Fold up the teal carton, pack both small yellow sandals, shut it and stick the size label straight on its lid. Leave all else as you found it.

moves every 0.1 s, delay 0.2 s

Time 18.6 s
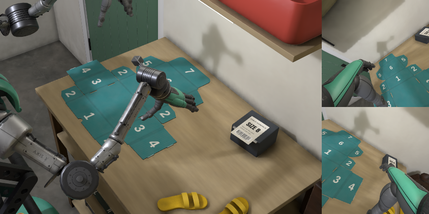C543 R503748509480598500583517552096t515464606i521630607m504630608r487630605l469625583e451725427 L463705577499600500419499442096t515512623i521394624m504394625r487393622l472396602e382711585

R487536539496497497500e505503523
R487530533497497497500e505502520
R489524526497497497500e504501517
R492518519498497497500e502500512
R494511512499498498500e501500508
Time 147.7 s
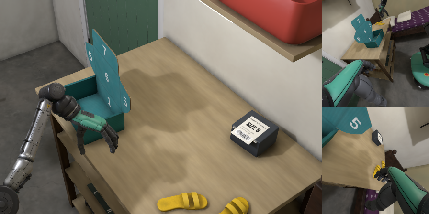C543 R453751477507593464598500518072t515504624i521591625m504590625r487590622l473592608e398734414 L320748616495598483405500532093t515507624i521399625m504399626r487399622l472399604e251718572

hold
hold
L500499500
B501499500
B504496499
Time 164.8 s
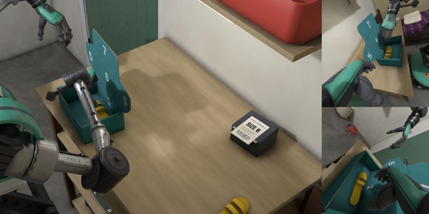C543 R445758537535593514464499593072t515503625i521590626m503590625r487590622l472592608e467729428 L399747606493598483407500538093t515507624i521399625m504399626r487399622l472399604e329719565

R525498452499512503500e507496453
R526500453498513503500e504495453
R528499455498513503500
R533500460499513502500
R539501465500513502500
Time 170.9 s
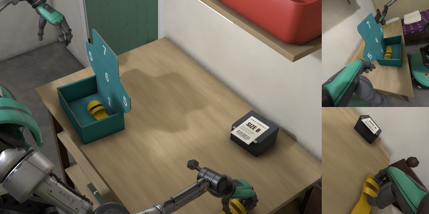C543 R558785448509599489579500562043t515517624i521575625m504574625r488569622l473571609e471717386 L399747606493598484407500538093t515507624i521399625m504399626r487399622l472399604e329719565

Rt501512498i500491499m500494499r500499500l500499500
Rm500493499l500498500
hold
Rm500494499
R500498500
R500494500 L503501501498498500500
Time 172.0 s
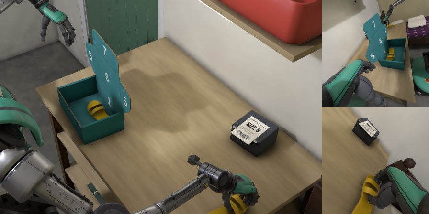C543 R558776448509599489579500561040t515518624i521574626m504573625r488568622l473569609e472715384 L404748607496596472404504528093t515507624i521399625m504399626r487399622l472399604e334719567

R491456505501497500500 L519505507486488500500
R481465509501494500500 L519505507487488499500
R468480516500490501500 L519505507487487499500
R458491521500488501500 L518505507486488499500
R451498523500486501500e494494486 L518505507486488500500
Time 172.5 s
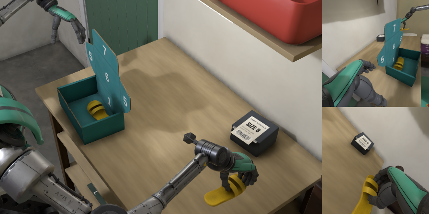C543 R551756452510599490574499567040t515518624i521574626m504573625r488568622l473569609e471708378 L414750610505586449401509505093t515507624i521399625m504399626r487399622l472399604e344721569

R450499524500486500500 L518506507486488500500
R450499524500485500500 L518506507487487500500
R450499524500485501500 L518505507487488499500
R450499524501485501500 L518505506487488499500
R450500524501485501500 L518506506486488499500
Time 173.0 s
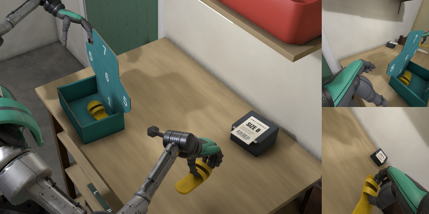C543 R526756464512599492555500583040t515518624i521574626m504573625r488568622l473569609e468707372 L424753613519570432402508481093t515507624i521399625m504399626r487399622l472399604e354722570

R450499524500485501500 L518506506486488500500
R450499524500486501500 L520505506487488500500
R451499524500486501500 L524504503490490500500
R451499524500486501500 L528504500492492500500
R451498524500485500500 L527502498
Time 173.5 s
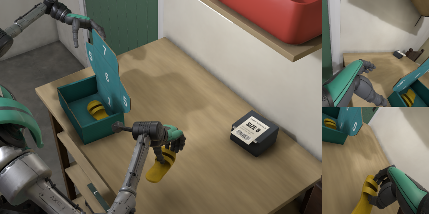C543 R502756475513599495534500594040t515518624i521574626m504573625r488568622l473569609e468709372 L433755616533554423408502461093t515507624i521399625m504399626r487399622l472399604e360722570

R451498524501485500500 L522500497
R450499524501485501500e505511517 L513499498
R450498524500486501500
R450498524500486500500
R451498525500486500500
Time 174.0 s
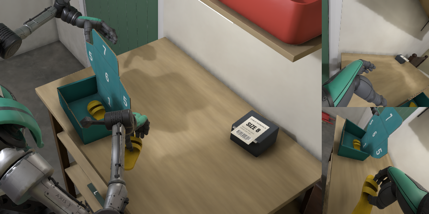C543 R477756488514599499509500600040t515518624i521574626m504573625r488568622l473569609e469714379 L444755615537550422410500457093t515507624i521399625m504399626r487399622l472399604e368721569

R454499528500486501500
R459499532500487501500
R465499538501488500500
R470499544501488500500
R473500547500489500500
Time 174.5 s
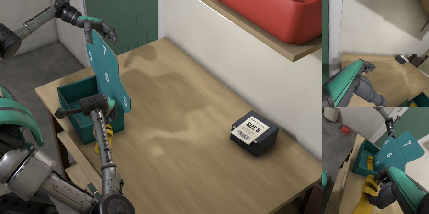C543 R452755505514599502482500598040t515518624i521574626m504573625r488568622l473569609e471725400 L444755615537550422410500457093t515507624i521399625m504399626r487399622l472399604e367722569

R473499547500489500500
R473499547501489500500
R473499547501489500500
R474500547501489500500
R475501546501490500500
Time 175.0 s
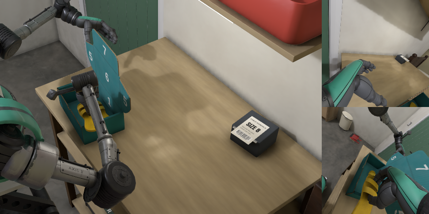C543 R438755530513599505463501593040t515518624i521574626m504573625r488568622l473569609e469727428 L444755615537551422410500457093t515507624i521399625m504399626r487399622l472399604e367722569

R476508543501492501500
R479515538501494500500
R485519527501497500500
R491517517
R496511507
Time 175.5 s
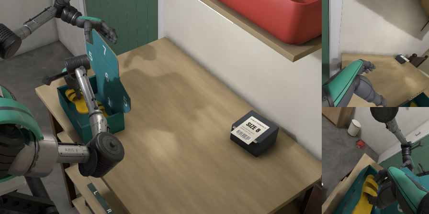C543 R427760550512599506450501587040t515518624i521574626m504573625r488568622l473569609e460726448 L444755615537550422410500457093t515507624i521399625m504399626r487399622l472399604e367722569

R499504502
hold
hold
hold
R500508499
R500519499
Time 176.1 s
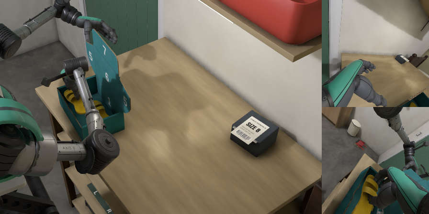C543 R426763552512599507451500587040t515518624i521574626m504573625r488568622l473569609e458727449 L444755615537550422410500457093t515507624i521399625m504399626r487399622l472399604e367722569

R499532498
R499538498e494508495
R499535498
R500526498500499500500
R499517499
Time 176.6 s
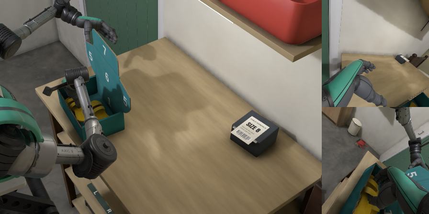C543 R426777552512599507451500587040t515518624i521574626m504573625r488568622l473569609e456730447 L444755615537550422410500457093t515507624i521399625m504399626r487399622l472399604e368721569

R500510500t500511499m501494498
hold
hold
hold
R500501500
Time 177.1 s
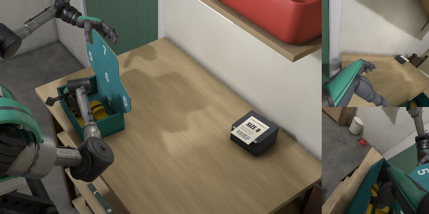C543 R426783552512599507450500587040t515518624i521573626m504572625r488568622l473569609e454732447 L444755615537550422410500457093t515507624i521399625m504399626r487399622l472399604e368721569

R500503500
R499504499
R499504499
R500504500
R500502500
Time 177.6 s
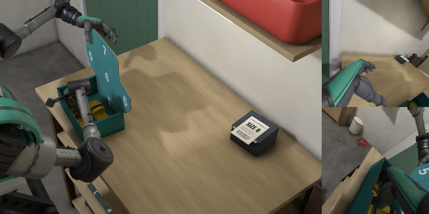C543 R426785551512599507450500587040t515518624i521573626m504572625r488568622l473569609e454732447 L444755615537550422410500457093t515507624i521399625m504399626r487399622l472399604e368721569

hold
Rt501513498
hold
R501501500
R500502500
R500503500
R500504500
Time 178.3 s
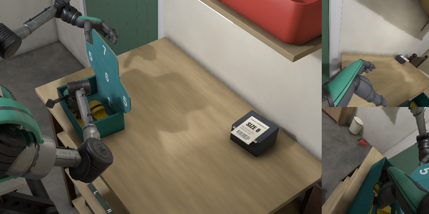C543 R425785551512599507450500587040t515518624i521573625m505572625r488568622l473569609e454732447 L444755615537550422410500457093t515507624i521399625m504399626r487399622l472399604e368721569

hold
L500500500
hold
hold
hold
R500503500
R500504500
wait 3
L504500494499500500500
L508500486
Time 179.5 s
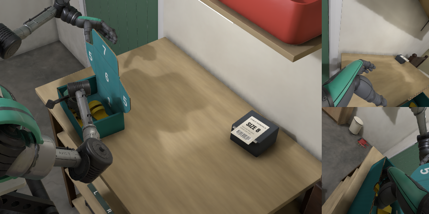C543 R425786551512599507450500587039t515518624i521571625m505572625r488568622l473569609e453732447 L444755615537550422410500457093t515507624i521399625m504399626r487399622l472399604e367721569

L507501478
L501500475500499499500
L490500477500498499500
L481500480499497500500
L478500481499496500500e462514484
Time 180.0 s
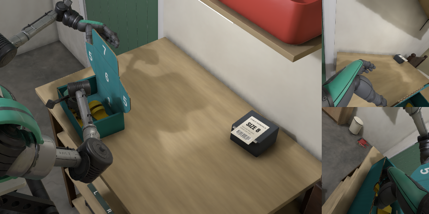C543 R425786551512599507450500587039t515518624i521571625m505572625r488568622l473569609e453732447 L446755605538550422410500456093t515507624i521399625m504399626r487399622l472399604e358731563

L479501480499496500500t501502500
L484500476500496500500
L489500473500495500500t503505499
L497500472499493500500
L504500473499493500500t504506499
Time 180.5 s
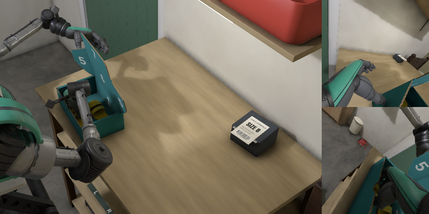C543 R425786551512599507450500587039t515518624i521571625m505572625r488568622l473569609e453732447 L436755594544550425414500450089t513504625i521399625m504399626r487399622l472399604e341738553

L512500475499492500500
L517500479500492500500
L522500484500491500500
L526500489500490500500
L528501494499489500500t502499500
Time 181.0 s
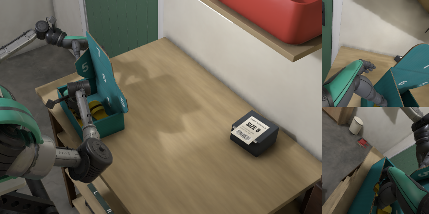C543 R425786551512599507450500587039t515518624i521571625m505572625r488568622l473569609e453732447 L441755582553550432421500438095t515510624i521399625m504399626r487399622l472399604e335742543

L528500498500489499500t502498500
L525499502500491499500t501497500
L519500503500493500500t501496501
Rt502513498i499495499m500495499 L503500500500497500500
L486501497500503500500t501496501
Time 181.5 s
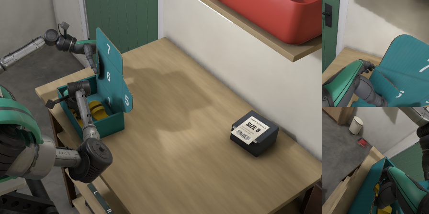C543 R425786551512599507450500587039t515518624i521571625m505572625r488568622l473569609e453732447 L454755581564549441433500426096t516510623i521399625m504399626r487399622l472399604e340745542

L470501499500508500500t500496501
L461501506500512500500
L462501518500514500500
R501505500 L468500529500514500500t499499501
L478499530500511500500t499501500
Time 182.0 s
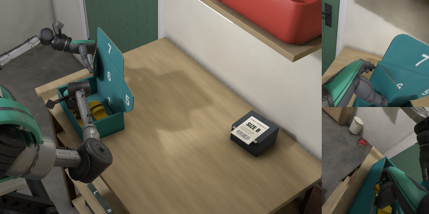C543 R425786551512599507450500587039t515518624i520572625m504572625r488568622l473569609e453732447 L443755581558549435425500434092t516506624i521399625m504399626r487399622l472399604e334742543

L487499524500507500500
L494500513
L498500505
R501504500
hold
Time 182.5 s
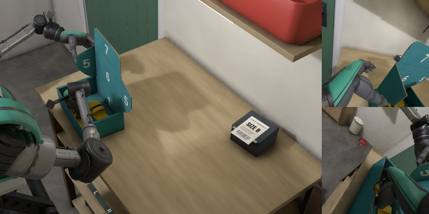C543 R425786551512599507450500587039t515518624i520572625m504572625r488568622l473569609e453732447 L434755592549549428417500444092t515506625i521399625m504399626r487399622l472399604e337739550

hold
hold
L501501501
hold
L501501501
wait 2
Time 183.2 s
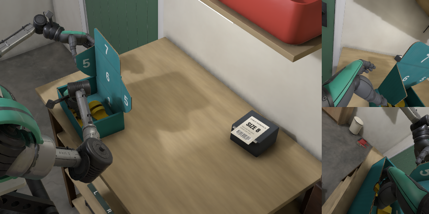C543 R425786551512599507450500587039t516518624i520572625m504572625r488568622l473569609e453732447 L434755592548549428417500444092t515507624i521399625m504399626r487399622l472399604e337738550

hold
Rt501506499i500497499m500497499 L501491500502501501500t500495500i500506500m500505500r500505500l500504502
Rt501500500i500499500m500499500 L502479500504502502500t500489500i500511500m500511500r500511500l500509504
Rt500499500i500501500m500501500r500501500l500501500 L504464499506504504500t500489500i500512500m500511500r500512500l500510504
Rt500498500i500502500m500502500r500502500l500502500 L505454498508505505500t500490500i500511500m500512500r500512500l500510503
R501502500t500498500i500503500m500503500r500503500l500503500 L508451495510504506500t500489500i500510500m500511500r500510500l500508501
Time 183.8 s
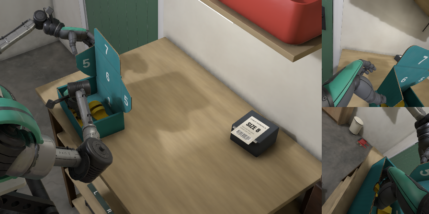C543 R425786552512599507450500587041t516516624i520572625m504573625r488568622l473569609e453732447 L435748592545554429415500447072t515497625i521410625m504409626r487409622l472408608e336736553

R501498500t500497500i500504500m500503500r500504500l500504500 L510455492512503507500t500490500i500505500m500502500r500505500
R502484500t500491500i500512500m500509500r500512500l500513500 L512462487514502509500t500501500i500501500m500501500l500501500
R502468500t500487500i500517500m500514500r500514500l500519499 L514466484516501509500t500499500i500502500m500503500r500502500l500502500
R503454498500501499500t500485500i501517500m500517500r500520500l500520497 L515469481517500509500t500488498i500507499m500505499
R504450495500501500500t500484500i501516500m500517500r500520500l500516495 L516472480517500509500t500499500i500502500m500502500
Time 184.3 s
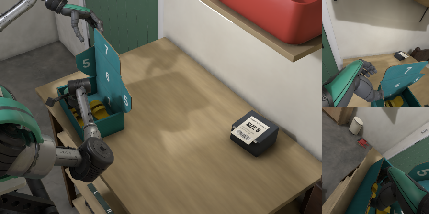C543 R426780552512599507450500587061t516508624i520585625m504583625r488580622l473584610e455731447 L440727588532575442413500451056t515489625i521419626m504417626r487418622l472416609e336724565

R507453491500503501500t500490500r500515499 L517479477517501509500t500494500i500503500m500503500l500501500
R510461485499505503500 L517486474517501509500t500505500i500497500m499500500
R515474477498510506500 L518493471517502509500
R518484472498513509500 L519498469517502509500m500499500
R521492468498516510500 L520500467516502509500
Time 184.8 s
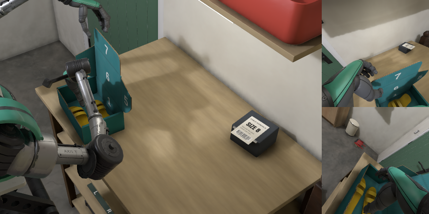C543 R429760547510599506455499589093t515493624i521601625m504600625r487601621l473600605e461727445 L447718578519592465412500452047t515483624i521422625m504421625r487420622l473418609e340713572

R521494467497516510500 L521501465515502509500
R521494467497516510500 L523502461514502509500
R521494467497516510500e508502464 L523503459512502509500
R521494467497517510500 L519503465508501508500
R521494467497517510500 L514502475505500505500
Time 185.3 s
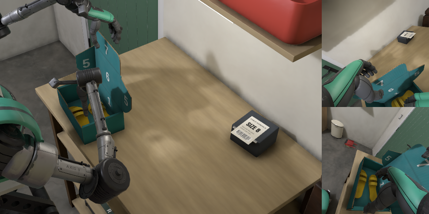C543 R440755528492600502486497599093t515493624i521601625m504600625r487601621l473600605e467730424 L458719559501600493411497455051t515486624i521420625m504420625r487420622l473418609e365712575

R522494468498516511500 L507502487503500503500
R524495470499515511500 L502501495
R526497472501514512500
R528498473502514513500
R530499473503514513500
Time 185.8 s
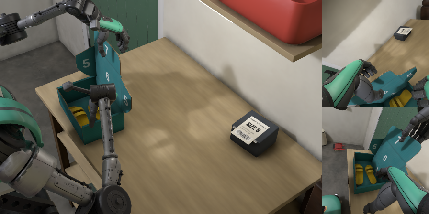C543 R451752512474596505514498599093t515493624i521601625m504600625r487601621l473600605e467730404 L462720552495600498411495455051t515486624i521420625m504420625r487420622l473418609e374712573

R530498473504514513500
R529499473504513513500
R529499476504513513500
R530501485504514513500
R531502496505514513500
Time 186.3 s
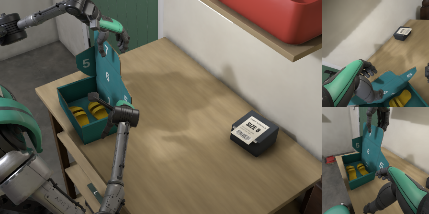C543 R465751499455587521538498592093t515493624i521601625m504600625r487601621l473600605e463727385 L462720552495600498411495455051t515486624i521420625m504420625r487420622l473418609e374712573

R532504508506514512500
R532504518507514511500
R532505523507515510500
R531504524507515510500
R528504525508515509500
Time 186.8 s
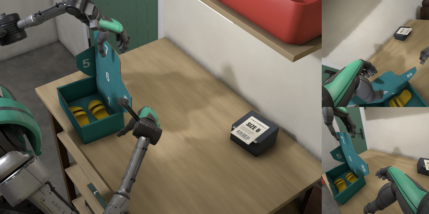C543 R481752505445572543561499580093t515493624i521601625m504600625r487601621l473600605e461730386 L462720552495600498411495455051t515486624i521420625m504420625r487420622l473418609e374712573

R524503526509515509500
R520503527509515508500
R517502527509514507500
R512501523507512505500
R507501516505508504500
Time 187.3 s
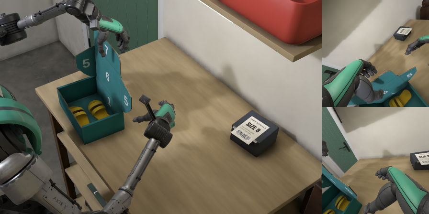C543 R493753518448557564577500563093t515493624i521601625m504600625r487601621l473600605e460736395 L462720552495600498411495455051t515486624i521420625m504420625r487420622l473418609e374712573

R503500508503504502500
hold
hold
hold
hold
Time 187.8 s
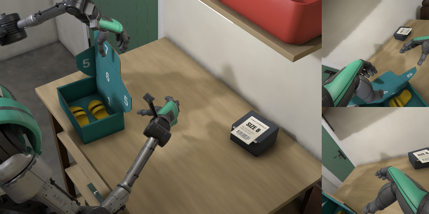C543 R496753524452550572583500556093t515493624i521601625m504600625r487601621l473600605e457739401 L462720552495600498411495455051t515486624i521420625m504420625r487420622l473418609e374712573

hold
L499499500
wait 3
R497500496498498498500t500507500i500494500m500495500r500494500l500496502
R494499492496496497500l500492504
R489498487493492495500t499506500i500494500m500495500r500494500l500496502
R485497482491489493500t499505500i500495500m500495500r500494500l500496501
R483496480490487492500m500495500l500498501
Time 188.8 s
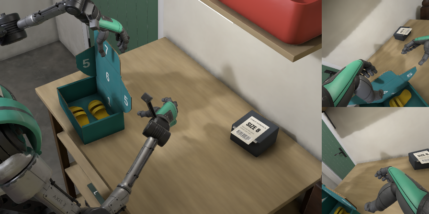C543 R494753520450556567580499560080t515500624i521594625m504595625r488595621l473594607e459737398 L461720552495600498411495455051t515486624i521420625m504420625r487420622l473418609e374712573

R481496480490486491500t500509501i500496501m500498500
R477496481491485491500t500501500i500499500m500498500
R474497481492485491500e507486485
R471496481493485490500
R469496482493485490500
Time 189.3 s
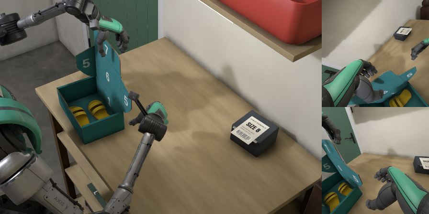C543 R483752509447573543563499578071t515504624i521590625m504590625r488591621l473592608e462731390 L462720552495600498411495455051t515486624i521420625m504420625r487420622l473418609e374712573

R468496483493484490500
R469496486494484490500
R470497495495485490500
R470499505495485489500
R471500516496485488500
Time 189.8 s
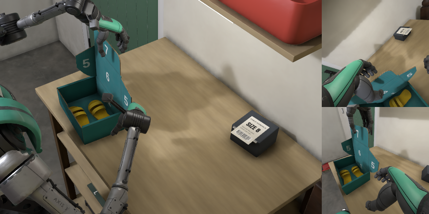C543 R467751501454586521540499592072t515503624i521590625m504590625r488591621l473592608e464727386 L461720552495600498411495455051t515486624i521420625m504420625r487420622l473418609e374712573

R471501523497486488500
R472502527498486488500
R472502527498486487500
R472502527498486487500
R472502527498486488500
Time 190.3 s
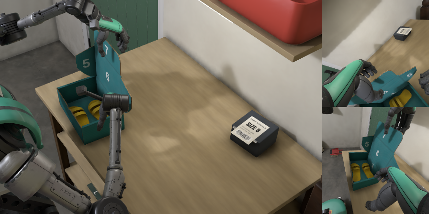C543 R455752510469595507517499598072t515503624i521590625m504590625r488591621l473592608e467729398 L461720552495600498411495455051t515486624i521420625m504420625r487420622l473418609e374712573

R474504528500485489500
R475505530501484489500
R476506532502484490500
R477506532503484490500
R478507532504484490500
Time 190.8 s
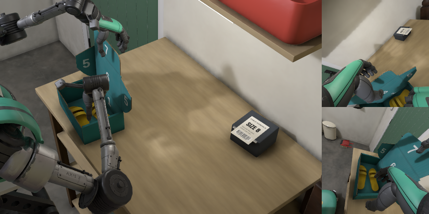C543 R441755526491600499487500599072t515503624i521590625m504590625r488591621l473592608e467729423 L461720552495600498411495455051t515486624i521420625m504420625r487420622l473418609e374712573

R478507532504484490500
R477507532503484491500
R478509531503485491500
R481517527503487492500
R484527522502490494500
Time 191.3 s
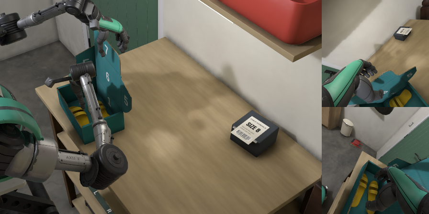C543 R430759543507600504459500591072t515503624i521590625m504590625r488591621l473592608e463727441 L461720552495600498411495455051t515486624i521420625m504420625r487420622l473418609e374712573

R489537515
R494542509501498499500
R497540504501500500500
R499531501
R499521500
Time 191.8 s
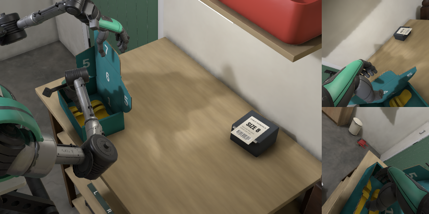C543 R425777551512599506451501587072t515503624i521590625m504590625r488591621l473592608e456730447 L461720552495600498411495455051t515486624i521420625m504420625r487420622l473418609e374712573

R500514499
hold
hold
hold
R500500500
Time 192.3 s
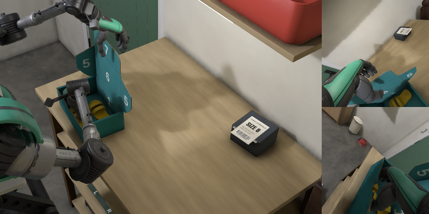C543 R425784551512599506451500587072t515503624i521590625m504590625r488591621l473592608e454732446 L461720552495600498411495455051t515486624i521420625m504420625r487420622l473418609e374712573

Rt500504500i500496500m500497500r500497500l500498501
Rt500506500i500494500m500495500r500495500l500495501
Rt500506500i500494500m500495500r500495500
Rt500505500i500494500m500495500r500495500l500495500
Rt500505500i500495500m500495500r500495500l500495500
Rt500505500i500495500m500495500r500495500l500495500
Rt500504500i500495500m500495500r500495500l499495500
